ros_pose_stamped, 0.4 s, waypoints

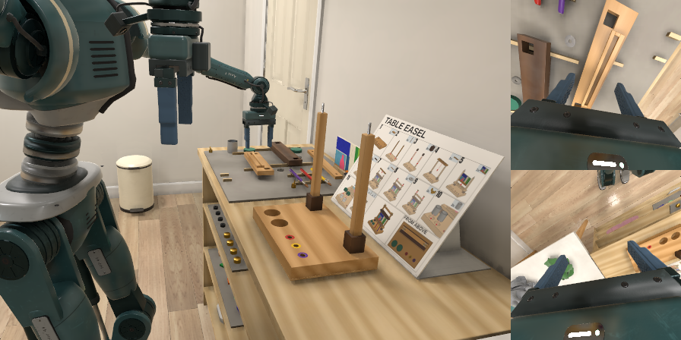R 302 -265 353, 0 0 -100, 0 100 0, 110. L 428 573 96, 2 -6 -100, -94 -34 0, 74. Base. Camera 411 -822 483, 1 94 -33, 100 1 4
right_pose: {position: {x: 0.3025, y: -0.2647, z: 0.3532}, orientation: {x: 0.000, y: 1.000, z: 0.000, w: 0.000}}
right_gripper: {position: 0.1100}
left_pose: {position: {x: 0.4284, y: 0.5732, z: 0.0965}, orientation: {x: 0.817, y: -0.576, z: 0.026, w: 0.016}}
left_gripper: {position: 0.0736}
base: {forward: 0.0000, left: 0.0000, turn_left: 0.000}

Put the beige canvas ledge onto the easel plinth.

left_pose: {position: {x: 0.4239, y: 0.5909, z: 0.0672}, orientation: {x: 0.774, y: -0.632, z: 0.027, w: 0.014}}
base: {forward: -0.0001, left: 0.0000, turn_left: 0.000}
